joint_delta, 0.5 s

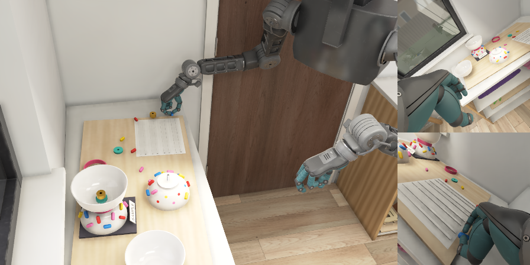R joints -31 13 42 105 44 -52 -10, 292 -569 28, 9 12 -99, 89 -46 2, 0, tips 17 34 106, 19 56 108, 6 43 68, -10 40 60. L joints 41 42 -29 106 61 -81 -2, 565 204 314, 0 0 -100, -77 64 0, 40, tips 15 -19 125, 23 -74 125, 6 -74 125, -10 -40 66. Torso joints 458. Base. Camera 1455 454 1183, -62 -46 -63, -62 78 4

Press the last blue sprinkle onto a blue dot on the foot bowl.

R552529375641339349606499t500502499i500499500m500500499r500501499 L500500500500500500500499t500500499i500500500m500500500r500500500
